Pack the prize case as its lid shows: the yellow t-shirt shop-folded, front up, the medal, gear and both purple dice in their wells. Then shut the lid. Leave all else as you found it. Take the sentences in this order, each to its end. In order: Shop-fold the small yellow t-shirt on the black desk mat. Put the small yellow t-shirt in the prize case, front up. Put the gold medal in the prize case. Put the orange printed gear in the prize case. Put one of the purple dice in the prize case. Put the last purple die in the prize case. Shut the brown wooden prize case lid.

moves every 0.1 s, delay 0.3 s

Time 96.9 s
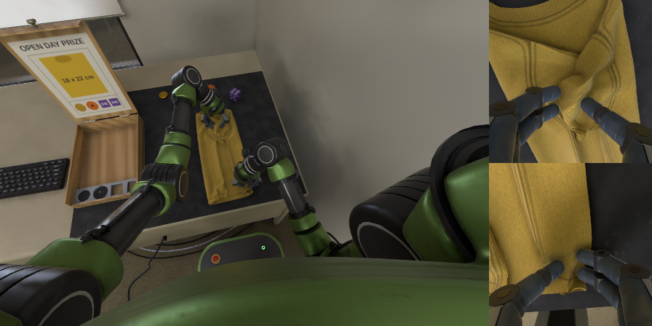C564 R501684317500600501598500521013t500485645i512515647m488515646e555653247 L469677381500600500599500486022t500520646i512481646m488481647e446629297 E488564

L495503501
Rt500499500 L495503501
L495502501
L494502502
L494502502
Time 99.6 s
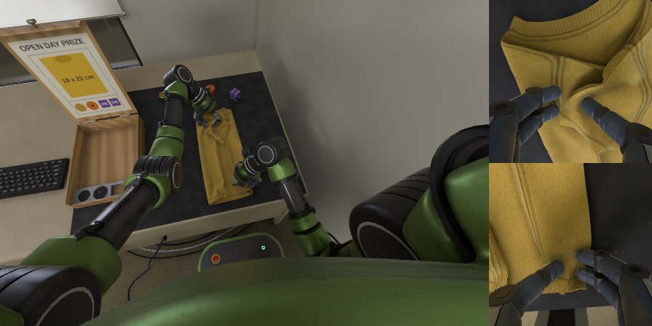C564 R501683317500600501598500521013t500484645i512515647m488515646e555653247 L461679385500600500599500484022t500520646i512481646m488481647e443625301 E488564

R501489498501500501500 L498480496501496500500t500504500i500496500m500496500
R501489498502500501500 L498483494501495500500t500509500i500491500m500491500
R501489498502500501500 L498486491501494500500
R501490498502500501500 L499490484502493499500
R501491498502500501500t500496499i500504500m500504500 L500492476502492499500
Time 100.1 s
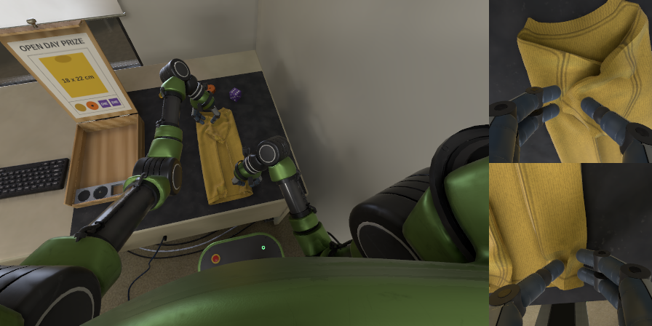C564 R501680317499600502598501521013t500484646i512515647m488515646e555653246 L460672384500600500599500488025t500522646i512479646m488479647e442627299 E488564

R501493498502500501500t500488499i500512500m500512500 L500495465503491499500
R501494498t500487500i500513500m500513500 L500495456503491499500
R501496498502500502500t500490500i500510500 L500496447503491499500
R501496497 L500496442502491499500
R501497497 L500497438502491499500
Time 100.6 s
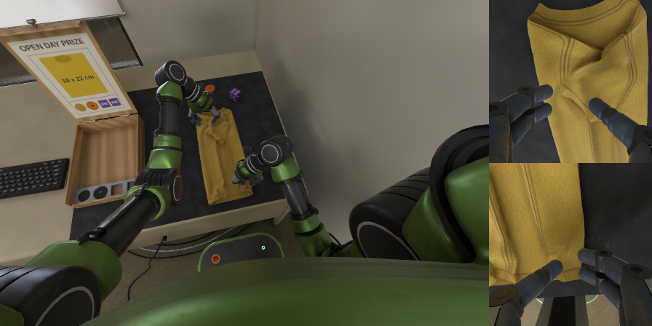C564 R502676316498600505598501521026t500478645i512521647m488521646e556653245 L460669376500600503600500498040t500529646i512472646m488472647e442635289 E488564

R501497497501500501500 L500498437502491499500
R501498496502500501500 L500498437502491499500
R502498496 L501499439502492499500
R502498495502500501500 L501499443502493499500
R502498495 L502500447502494499500
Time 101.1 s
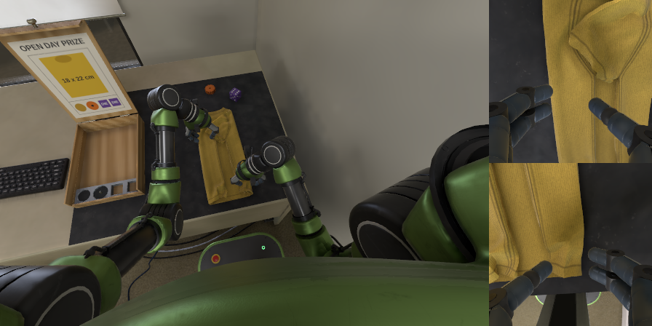C564 R502675316496600506598503522040t500471645i512528647m488528647e556653244 L460668357501600507600498508040t500529646i512472646m488472647e442646272 E488564

R501498495502500502500 L503501451502496499500
R501498495 L504502453502497499500
R501499495 L505503455
R502499495501501501500 L507504456502499499500
R502499494501501501500 L508506457501499499500
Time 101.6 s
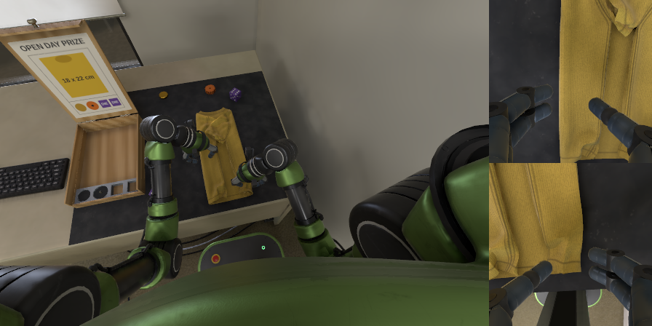C563 R501674325495600508598504520040t500471645i512528647m488528647e555652252 L458667347502599510599497517040t500529646i512472646m488472647e440651261 E488564

R502499494502500502500 L509507457502499499500
R502499494 L509508460
R501499494 L509508463501499499500
R501499495501500501500 L509507468501499499500
R501499495 L508507471501499499500
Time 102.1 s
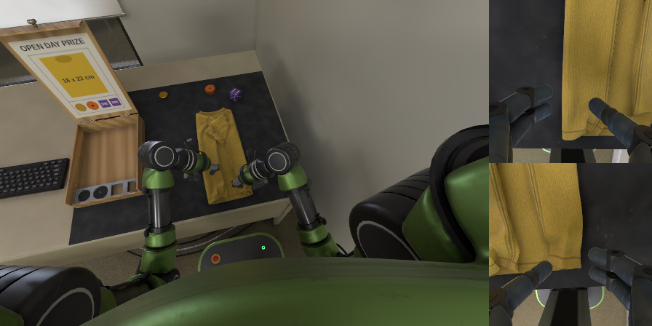C563 R501673323492599510598505520040t500471645i512528647m488528647e556651248 L461669329503599513598495518040t500529646i512472646m488472647e439653239 E488564

R501499496501500501500 L507506476
R501499496 L506506479501499500500
L505504483
R501500497 L504504487
hold
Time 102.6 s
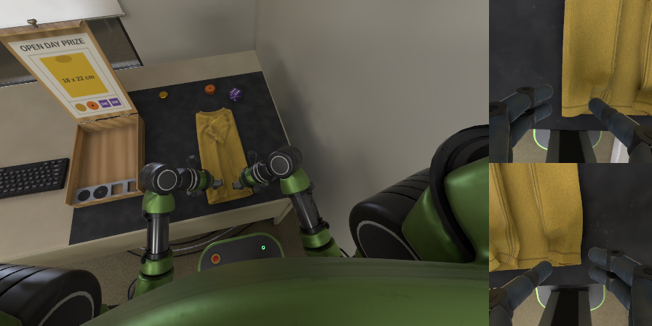C563 R502673322491599511598506520040t500471645i512528647m488528647e557650246 L464672318503599514598494519040t500529646i512472646m488472647e438651228 E488564

L502501496
hold
hold
hold
hold
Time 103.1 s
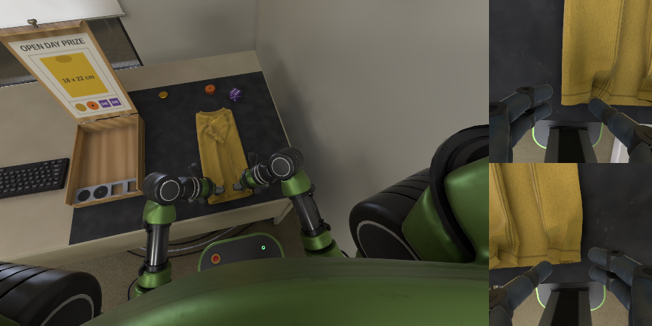C563 R502673321491599512598507520040t500471645i512528647m488528647e558650245 L465673314503599515598494520040t500529646i512472646m488472647e437650222 E488564

L500500499
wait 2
R500501500t500501500i500499500m500499500 L500502500t500499500i500501500m500501500
R500503500t500505499i500496499m500496499 L500504501t500495499i500503499m500504499
R500506501t500503500i500497500m500497500 L500506501t500496500i500503500m500504500
R500509502501500500500t500504499i500497499 L500508501501500499500i500502500m500502500
R500510502t500508498i500493499m500493499 L500510502t500494498i500505499m500505499
R500511502t500501500i500499500m500499500 L500512502t500499500i500501500m500501500
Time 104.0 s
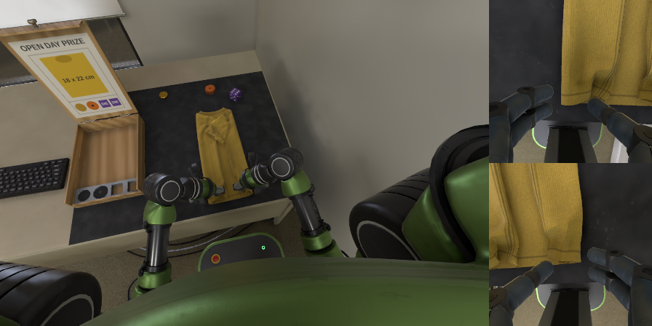C563 R502674321491599512598507520036t500473645i512526646m488526646e558650245 L465674314503599515598494520036t500527645i512474646m488474646e437650222 E488564

R500511502t500506499i500495499m500495499 L500512502t500495499i500503500m500504499
R500512503500501501500t500497502i500502501m500501501 L500512502t500502501i500500501m500499501
R500512503 L500511502
R500512502i500502501m500502501 L500511502
R500510502t500498500 L500509502
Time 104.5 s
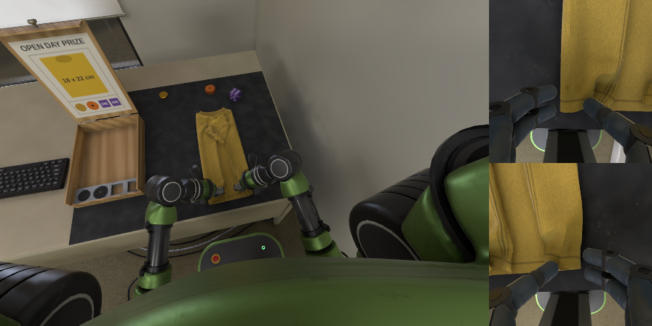C563 R502678322491599512598507520025t500479644i512521646m488521646e558650244 L465679315504599516598493520027t500522645i512477646m488478646e437650220 E488564

R499507501 L500507501
L500505501
R500502500 L500502500
hold
hold
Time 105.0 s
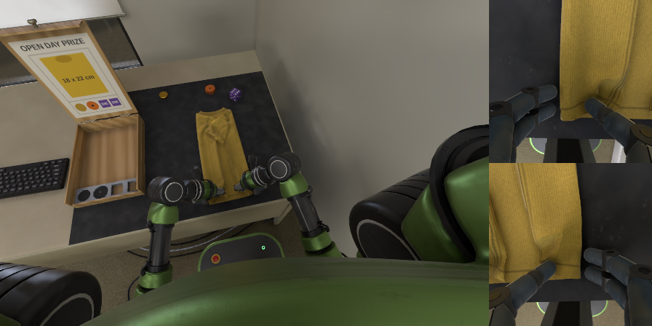C563 R502682323490599512598507520031t500475645i512523647m488523647e558649243 L465682315504599516598493520031t500524645i512477647m488476647e437650220 E488564

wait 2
R500501499 L500501499
L500502500
R500502500 L500503500
R500502500 L500503500
R499502500 L500503500
R499503500
